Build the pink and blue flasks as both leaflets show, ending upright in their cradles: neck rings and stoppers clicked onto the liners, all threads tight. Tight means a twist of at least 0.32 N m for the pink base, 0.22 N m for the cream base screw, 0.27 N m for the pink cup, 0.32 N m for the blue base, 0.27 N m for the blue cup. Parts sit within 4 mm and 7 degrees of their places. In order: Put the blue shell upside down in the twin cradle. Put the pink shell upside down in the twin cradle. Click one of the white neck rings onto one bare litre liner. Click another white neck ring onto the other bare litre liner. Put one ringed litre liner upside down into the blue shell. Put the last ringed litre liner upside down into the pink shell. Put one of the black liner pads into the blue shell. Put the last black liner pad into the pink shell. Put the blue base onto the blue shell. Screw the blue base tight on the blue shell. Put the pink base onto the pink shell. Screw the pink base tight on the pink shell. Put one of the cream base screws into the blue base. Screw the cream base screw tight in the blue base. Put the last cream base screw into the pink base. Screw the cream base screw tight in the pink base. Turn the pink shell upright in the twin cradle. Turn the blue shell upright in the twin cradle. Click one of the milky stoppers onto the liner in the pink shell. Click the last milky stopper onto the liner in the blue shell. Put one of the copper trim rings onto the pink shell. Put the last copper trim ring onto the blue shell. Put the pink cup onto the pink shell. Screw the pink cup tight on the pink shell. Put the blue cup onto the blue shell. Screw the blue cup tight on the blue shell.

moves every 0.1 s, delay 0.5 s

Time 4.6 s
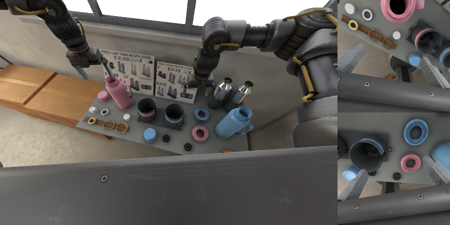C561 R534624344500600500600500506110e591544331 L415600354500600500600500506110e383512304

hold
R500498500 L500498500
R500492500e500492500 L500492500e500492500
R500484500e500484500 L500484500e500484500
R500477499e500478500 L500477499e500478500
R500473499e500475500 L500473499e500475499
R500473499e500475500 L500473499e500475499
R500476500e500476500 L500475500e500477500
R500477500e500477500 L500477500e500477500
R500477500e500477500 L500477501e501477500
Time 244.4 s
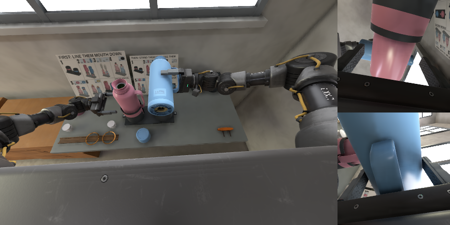C561 R490599344400500496501401488104e610566322 L427635340600499506494500600110e358588278

R500502499542500503500
R501501499534500502500e499501500
R500502499524499502500e503506498
R500507499514499501500
R500515499
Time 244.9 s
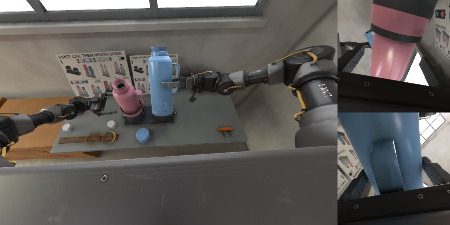C561 R490600344400500495505446416104e608564324 L427635340600499506494500600110e358587278

R500520499
R500523500500500501500
R500528500
R500534499
R500537499
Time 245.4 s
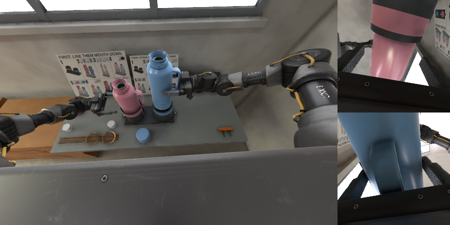C561 R490602344400500494506498400104e607566324 L427635340600499506494500600110e358588278

R500539499
R500536499
R500532499
R500523499
R500515498
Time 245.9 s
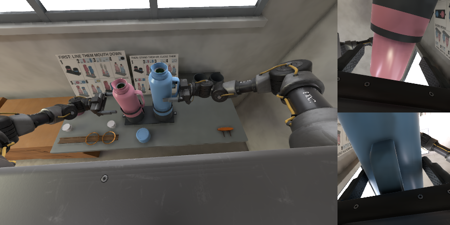C561 R490616344400500494506500400104e604576323 L427635340600499506494500600110e358587278

R500506498
hold
hold
hold
R500507498500500498510
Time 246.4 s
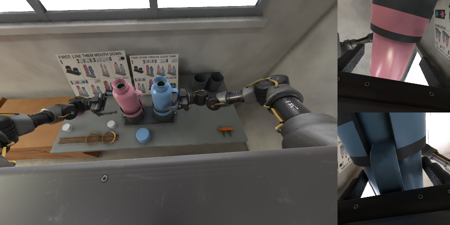C561 R490634344400500493507500400104e599589320 L427635340600499506494500600110e358587278

hold
hold
hold
hold
hold
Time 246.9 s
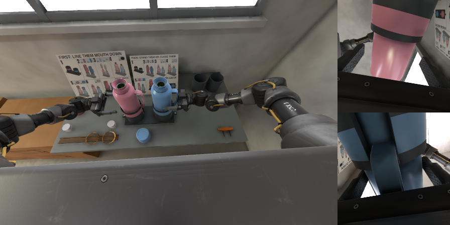C560 R490634344400498494506500400104e598590320 L427635340600499506494500600110e358588278

R510500501 L494503498497499505462
R521500502 L485506496493498511500
R533500502 L473509493487497519500
R537499501 L465513490483496525500
R536500502 L454516487479493532500
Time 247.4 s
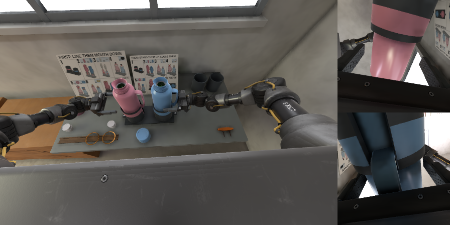C561 R490636344400500494506500400110e598590320 L427635340600499506494500600110e358588278

R527500502 L447519485477490535500
R515500501 L442519483477488537500e489460489
L439519483477485539500e492472488
L440517482480483538500e493480490
L439516483483481538500
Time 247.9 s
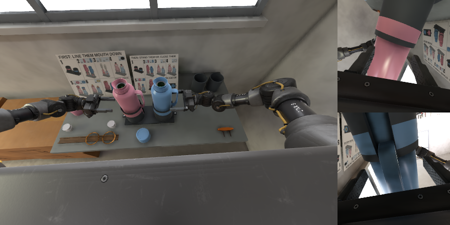C561 R502636344400500494506500400110e606588317 L417639338597524508488514598072e352574277

L439515484486480538500e497491497
L440513484488479537500e501495500
L441512484491482531500e500500502
L442511484494486524500
L445511484497492515500
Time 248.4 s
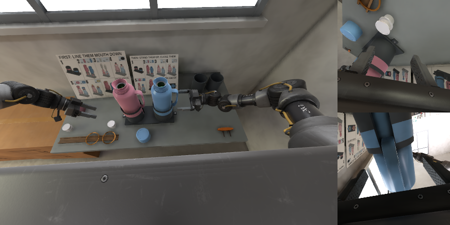C560 R509636345400500494506500400110e611588315 L388649330560579507450531581072e346555271

L450510485499496507500
L460509488
L472506492500500501500
L486503497
hold
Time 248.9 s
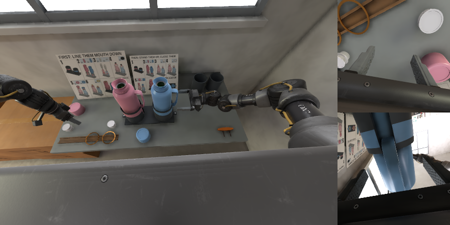C561 R509636345400500494506500400110e610587315 L357655321507600501416505554072e345552269

hold
hold
L500508499
L500516499
L500520500
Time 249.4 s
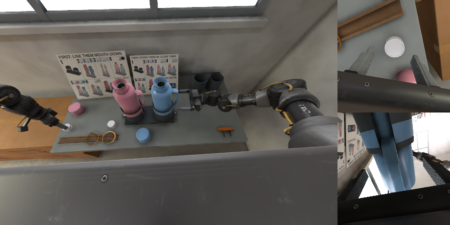C561 R509636345400500494506500400110e611587315 L340659316500600500414500552072e344554265

L500519501
L500512500
hold
L501500500
L501500500500500500460
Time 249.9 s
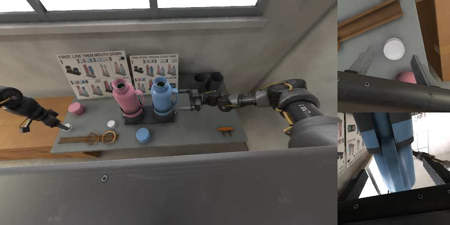C560 R509636345400500494506500400110e611587315 L339662316500600500414500552072e344556266

L500500500500500500460
L500499500500500500460
L500499500500500500460
L500500500500500500460
L500500500500500500460
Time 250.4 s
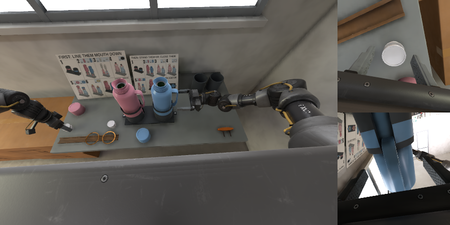C561 R509636345400500494506500400110e611587315 L340667316500600500414500551072e345558268

L500500500500500500490
L500500500500500500490
L500500500500500500490
hold
hold
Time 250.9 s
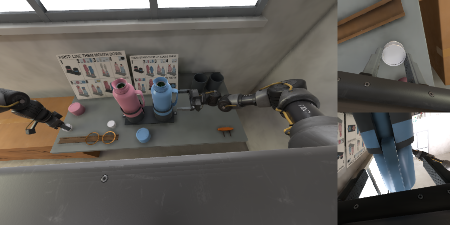C560 R509636345400500494506500400110e611587315 L339667316500600500414500552043e345558268

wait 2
L500491500
L500479500500501500500
L501463500500504500500
L503452500500508500500
L513448503500512500500
L525451507499515500500
L535454511499516500500
L541458512499515500500
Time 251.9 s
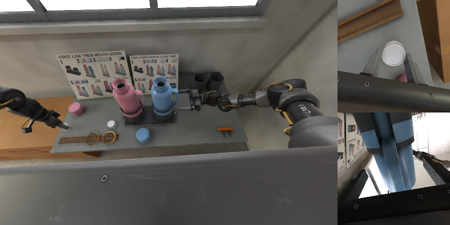C561 R509636345400500494506500400110e611587315 L340661316500600500415500552043e345556267

L543459512499515500500e507479516
L543460512499515500500e509474519
L544459513499515500500e511468520
L543460512499515500500e515465522
L543460512499515499500e517463521
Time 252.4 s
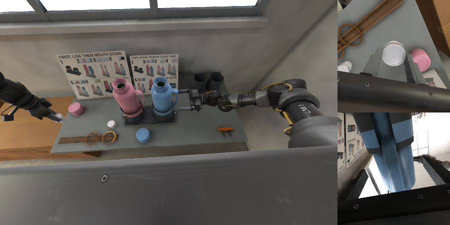C561 R509636345400500494506500400110e611587315 L350636319500600501429499571043e343547262

L543460512500515499500e519464520
L543460512500515500500e522463520
L542460512500515500500e525463520
L542460512499514499500e528462518
L543460513499515499500e531461517
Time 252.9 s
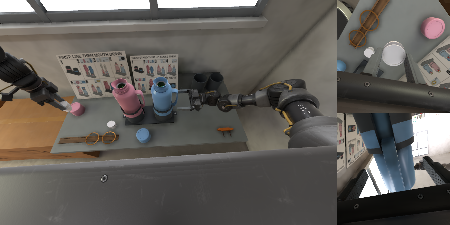C561 R509636345400500494506500400110e610588315 L372616325499600500450499587043e348534271

L544461513500515500500e533464517
L544463513500515500500e532470516
L547471514500516499500e534477519
L551481515500517499500e536482523
L553497515500517500500e537490527
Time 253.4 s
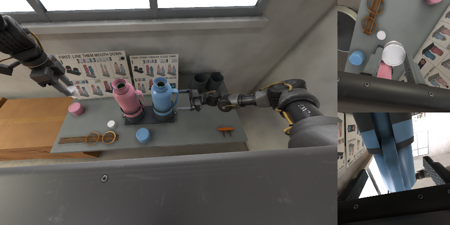C561 R509636345400500494506500400110e611587315 L394595331500600500474500597043e359515281

L552508515500516500500
L540513512500512499500
L527511508500508499500
L512507503
hold
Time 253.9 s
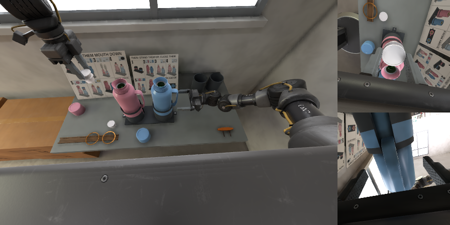C560 R509636345400500494506500400110e611588315 L419581339500600500503500600043e377500291

hold
L500500500
L502500500
L508502499
L516506497
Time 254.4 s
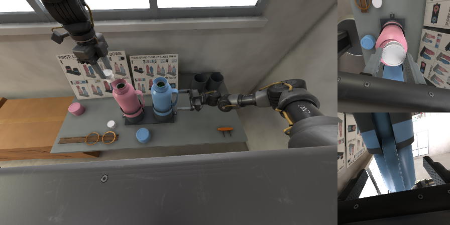C561 R509636345400500494506500400110e610587315 L434586343500600500519500598043e390500301

L521512496
L521518496
L513521497
L505521499
L500518500
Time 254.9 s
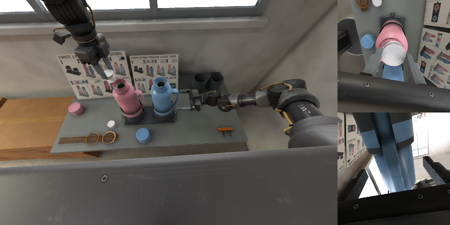C561 R509636345400500494506500400110e611587315 L436586343500600500518500598043e391501302

L499515500501500500510
L500509499501500500509
hold
hold
hold
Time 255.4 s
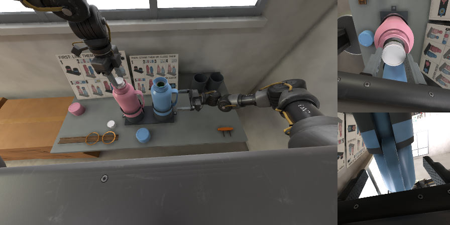C561 R509636345400500494506500400110e610587315 L443596341500600499519500598043e395505307

hold
L500498500
L499495500
L499491500
L500491500
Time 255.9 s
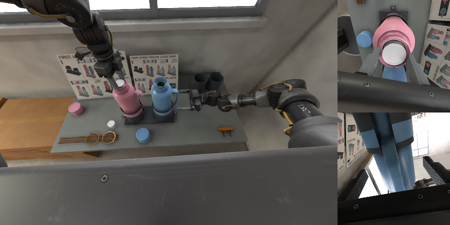C560 R509636345400500494506500400110e610588315 L443599341500600500519500598052e394508309

L500494500
hold
hold
L500500500500500500460
L500500500500500500460
L500500499500500500460
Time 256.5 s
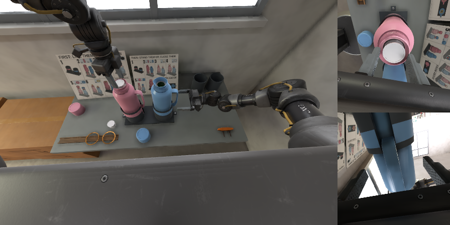C561 R509636345400500494506500400110e610587315 L443596341500600500519499598052e394506307

L500500499500500500460
L500500500500500500465
hold
hold
hold
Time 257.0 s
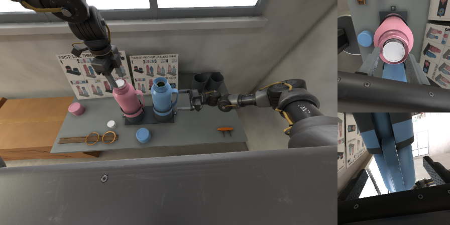C561 R509636345400500494506500400110e610587315 L443595341500600500519499598050e394506307

hold
L500504500
L500509500e502502502
L500512500
L500512500
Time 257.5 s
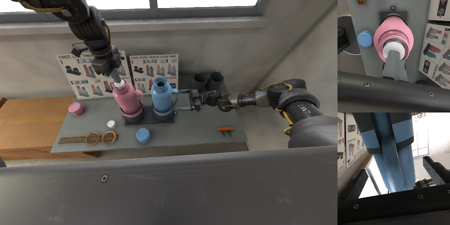C561 R509636345400500494506500400110e610587315 L442595341500600500519500598000e394506307

L500515499
L499519500
hold
L498519500
hold
hold
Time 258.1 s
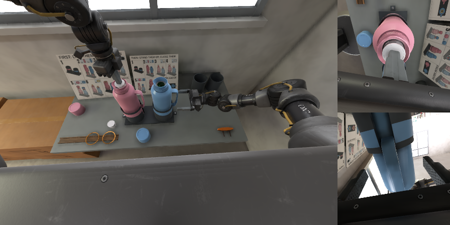C560 R509636345400500494506500400110e610588315 L443598342500600501519499598000e394507308

L498508500
L498497500498501500540
L496480500498501499540
L493463496499500499540
L480458486500501500540
L467466478501502500540
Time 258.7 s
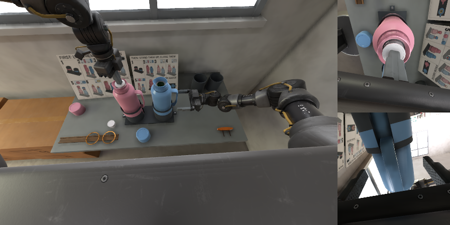C560 R509636345400500494506500400110e610588316 L443598342500600502518498598000e394507309

L457487475500503500534e463493468
L455509476499503500500e463505474
L462530480499503500500
L472544484500503500500
L476550486500503501500
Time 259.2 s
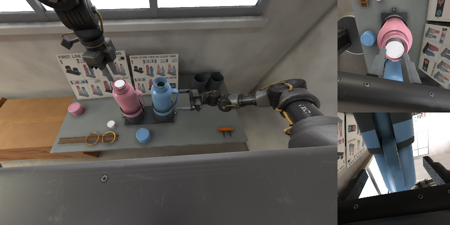C561 R509636345400500494506500400110e610587315 L439586339500600500520500598038e391500302

L477551487500503501500
L478552487500503500500e481532500
L479554488500503500500e483534501
L484554491e485543504
L490556494500502500500e488547507
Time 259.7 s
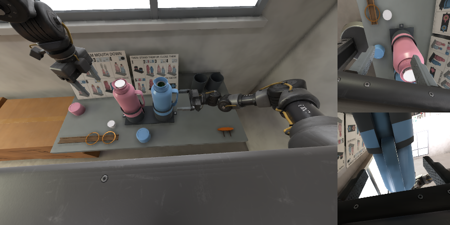C560 R509636345400500494506500400110e611587315 L420593328501600500525499597072e373505291

L495557497500503500500e493550509
L498558499500503500500e499547511
L500557500501503500500
L500555500
L500545499501502500500
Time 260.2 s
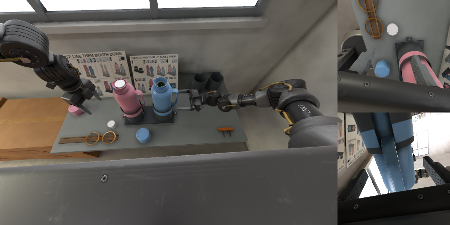C560 R509636345400500494506500400110e611588315 L409620322500600500530500595072e364524292

L500533500
L501517501
L501506500
hold
hold
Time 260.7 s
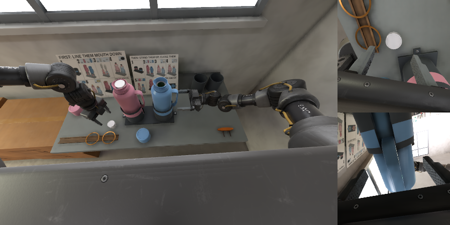C561 R509636345400500494506500400110e610588315 L408650321500600500534500594072e363547297

L500508500500501500500
L499516500
L499521500
L499519500
L500512500
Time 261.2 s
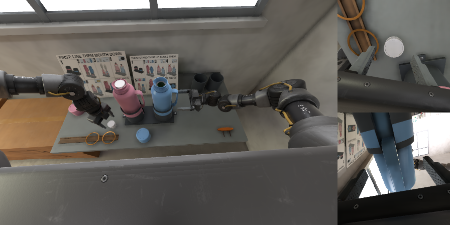C561 R509636345400500494506500400110e610588315 L408659321500600500535500594072e364553298

hold
hold
L500499500500500500460
L500500500500500500460
L500500500500500500460
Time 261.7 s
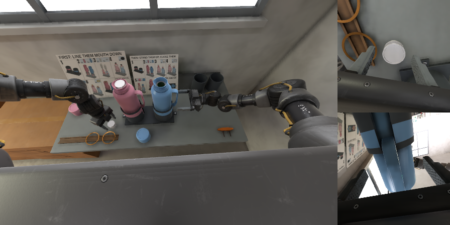C561 R509636345400500494506500400110e610588315 L407666321500600500536500593072e365558299

L500500499500500500460
L500500499500500500490
L500500500500500500490
L500500500500500500490
hold
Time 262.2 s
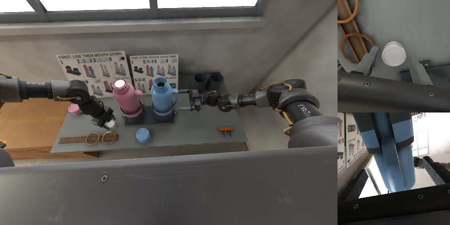C561 R509636345400500494506500400110e610588315 L407667321500600500536500593053e365559299

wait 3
R505496501500501494500 L500490500
R511492501500501487500e517465504 L500478500e498483499
R520484502501500477500e528444501 L500462500e494477495
R528479501501500469500e532432496 L501451499e490476490
R536472502501500461500e529420493 L500442500
R541471501501500456500e515419494 L500441499
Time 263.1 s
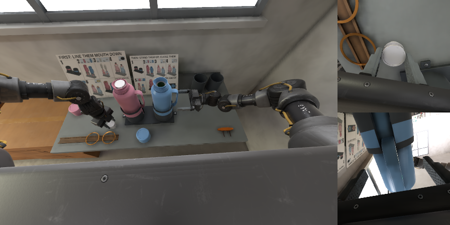C561 R509636345400500494506500400110e610588315 L407667321500600500536500593044e365559299

R545468503501500453500e500418498 L500440500e497459491
R546467503501501453500e482418503 L500441500e499459490
R548465504502501453500e469423506 L500440501e499461488
R549463505502502454500e459429507 L499440500e501460486
R548460504501502459500 L500440500e504454485
